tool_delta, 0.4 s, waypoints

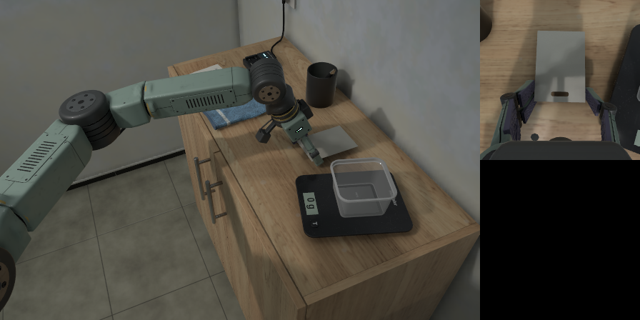R 123 692 730, 39 91 16, 38 0 -93, 85. Camera 714, -4 70 71, 100 6 0

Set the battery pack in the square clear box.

R550526388507483458496
